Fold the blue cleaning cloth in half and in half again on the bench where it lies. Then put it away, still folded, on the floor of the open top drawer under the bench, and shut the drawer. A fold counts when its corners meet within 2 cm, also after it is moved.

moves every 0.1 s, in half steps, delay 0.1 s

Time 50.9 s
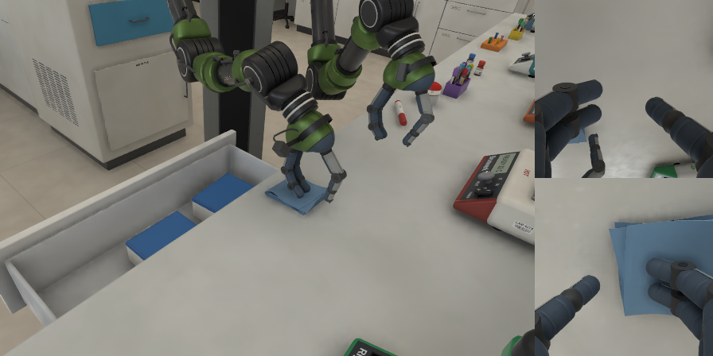C536 R528604385521596482425528561039t500471645i512527646m488527646e462580478 L567584406495595470576484437036t500527646i512474646m488474647e545594495

hold
hold
Ri500504500
R494500505
R481500515m500502500
R467500526i500504501
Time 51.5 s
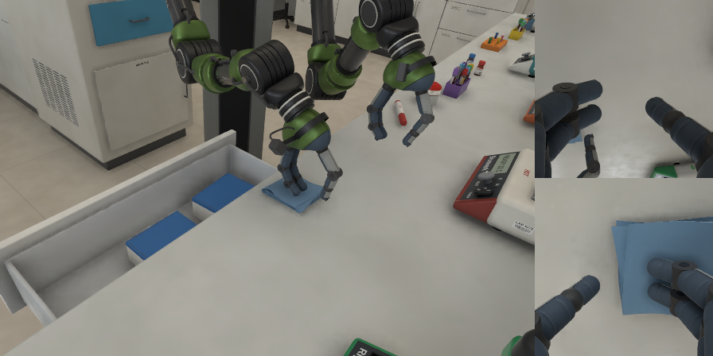C536 R527604386521596483425527561039t500471645i512528646m488527647e461581478 L567584406495595470576484437036t500527646i512474646m488474647e545594495

R455500536
R448500541
R450500540
R456500535
R470500524
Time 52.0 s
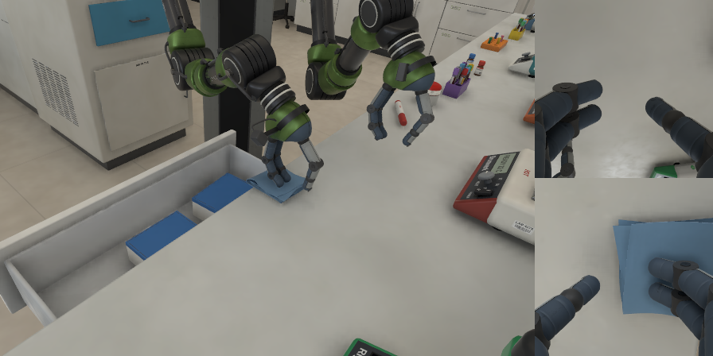C536 R519604392521596482425528561040t500471645i512529647m488528647e457588483 L567584406495595470576484437036t500527646i512474646m488474647e545594495

R484494512
R493472508499500498500i500502501
R490452510496502495500
R475448520484502487500m500499500
R458460533475504479500i500498499
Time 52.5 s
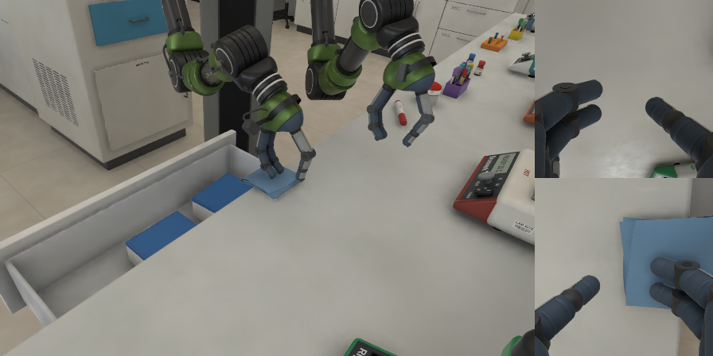C536 R516600395523596481426529561041t500471645i512530647m488529647e455590485 L567584406495595470576484437036t500527646i512474646m488474647e545594495

R446474545468504472500
R443484547464504467500t500494500i500504499m500506500
R443494547463504466500t500493500i500506500m500507500
R448502547463504466500
R449512543463506466500
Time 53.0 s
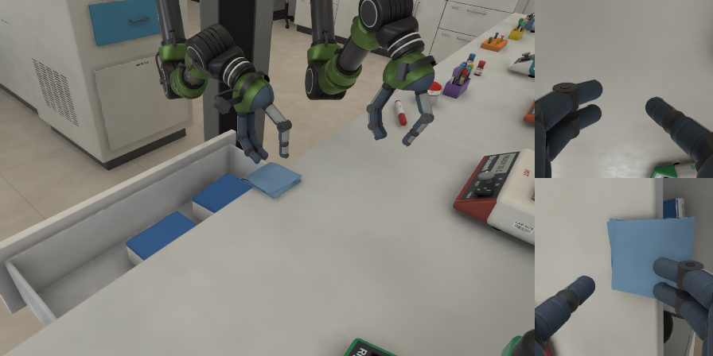C536 R506596403539583460436556553050t500466645i512533647m488533647e444602500 L567584407495595470576484437036t500527646i512474646m488474647e545594495

R457524539464506467500
R463542534464506467500
R471556525469508471500
R484570512478508479500
R497568500
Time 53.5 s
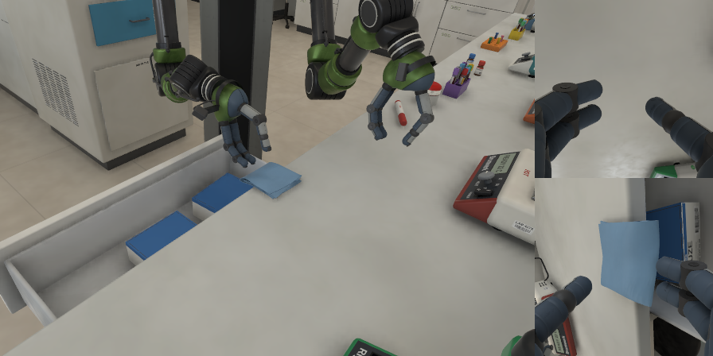C536 R499602409553560441452579538053t500464645i512535647m488535647e433612523 L567584406495595470576484437036t500527646i512474646m488474647e545594495

R502548496
hold
hold
hold
hold
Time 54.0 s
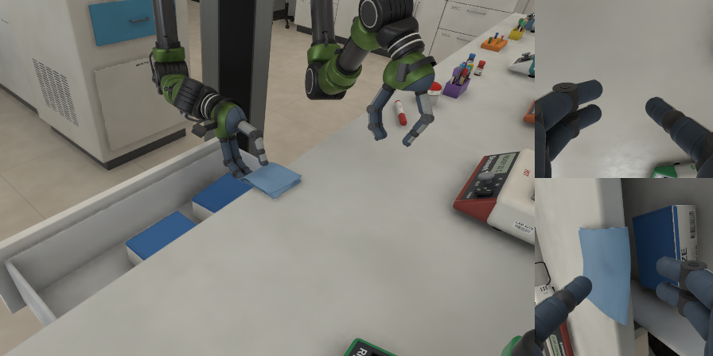C536 R499609408554557438456582536053t500464645i512535647m488535647e431613528 L567584406495595470576484437036t500527646i512474646m488474647e545594495

R514498492t500501500i500499500m500499500
R526500482t500505499i500496499m500496499
R536498471t500501500i500499500m500499500
R539498472t500504500i500497500m500497500
R528492478i500497500m500497500
R516488488t500505500i500495500m500495500
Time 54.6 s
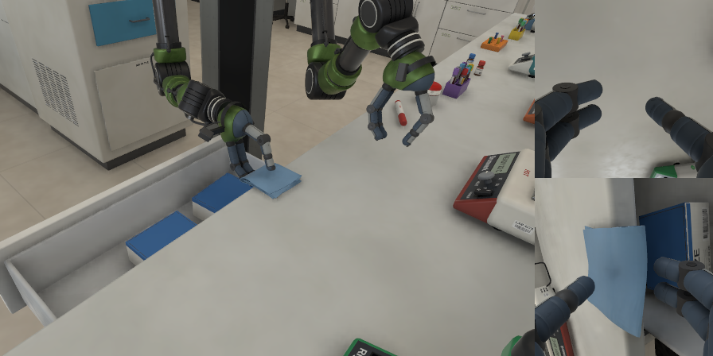C536 R504610404554557438456582536049t500467645i512533646m488533646e433612523 L567584406496595470576484437036t500527646i512474646m488474647e545594495

R506484498t500505500i500495500m500495500
R501484502i500495500m500496500
R498482504t500504500i500495500m500496500
R497482502t500504500i500495500m500496500
R498484501t500504500i500495500m500496500
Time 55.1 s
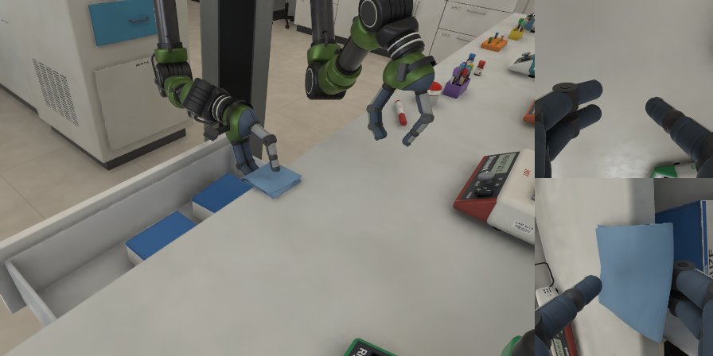C536 R506607403554557438456582536036t500473645i512526646m488526646e435611521 L567584406495595470576484437036t500527646i512474646m488474647e545594495

R500484500t500504500i500495500m500496500
R503486500t500504500i500496500m500496500
R504486499t500504500i500495500m500496500
R504490499t500501500i500499500m500499500
Rt500503499i500497499m500495499
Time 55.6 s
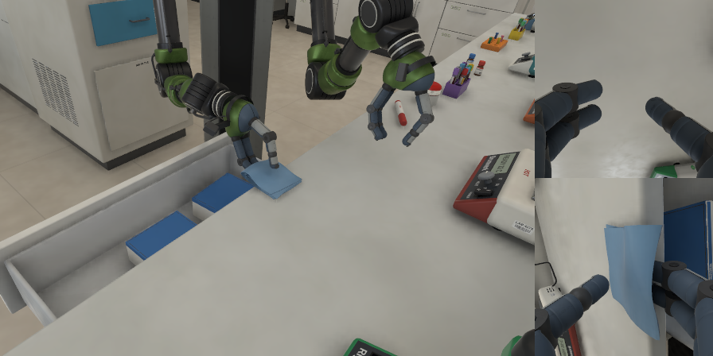C536 R506605403554557438456582537025t500479645i512519646m488523647e435611520 L567584406495595470576484437036t500527646i512474646m488474647e545594495

Rt500505498i500497499m500493498
Rt500504499m500492498
hold
Rt500501500
Rt500501500i500499500
hold
Ri500499500m500492499
Ri500499500
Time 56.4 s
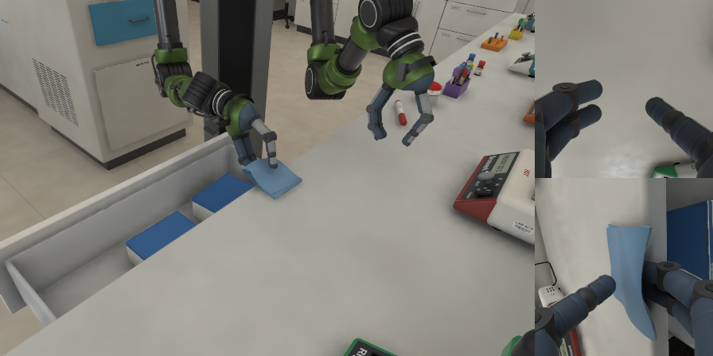C536 R506604403554557438455582537018t500485644i512515646m488525647e435611520 L567584406496595470576484437036t500527646i512474646m488474647e545594495

Rm500491498
Rt500501500i500499500m500491498
hold
Ri500499500
Rm500491498
Ri500499500
hold
Rt500501500
hold
Rm500490498
Ri500499500
hold
hold
hold
Rm500490498
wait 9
Rt500501500
hold
hold
Ri500499500m500490498
hold
hold
R503500500
R501502502m500489498
hold
R500502500
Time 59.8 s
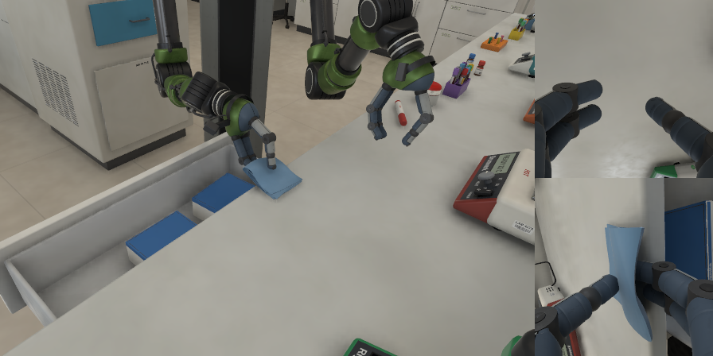C536 R506605403554557438455581537013t500488644i512512646m488523647e435611520 L567584406496595470576484437036t500527646i512474646m488474647e545594495

Rt500501500i500499500
hold
R503500500
R503496500500500500500t500501500i500499500m500492498
R508476497504500505500
R511450494510500513500m500492498
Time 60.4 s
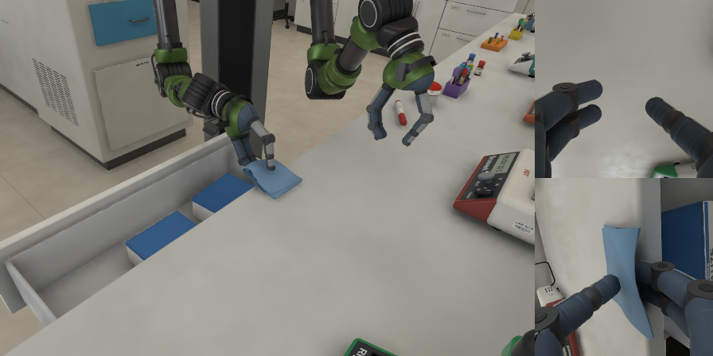C536 R506605403554558438455581537010t500489644i512511646m488520647e435611520 L567584406496595470576484437036t500527646i512474646m488474647e545594495

R511426494516500520500i500499500
R506418495521500527500t500501500i500498500m500494499
R497416500524502530500t500503499i500497499m500496499
R492422503522502528500t500501500i500499500m500498500
R492442503516502520500
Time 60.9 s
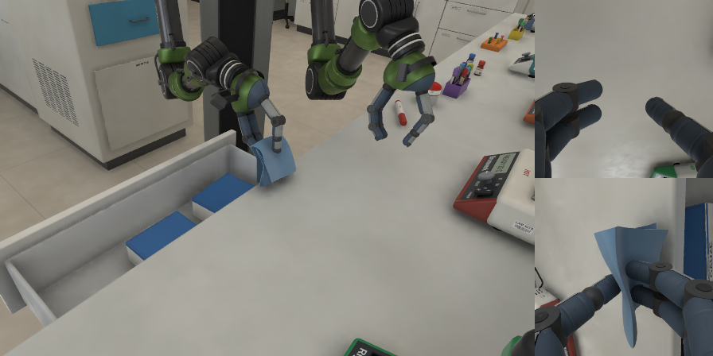C536 R508592402544572446443569545003t500490643i512510646m488512645e441607510 L567584406495595470576484437036t500527646i512474646m488474647e545594495

R495466504
Ri500499500
hold
hold
R498498501500500500500
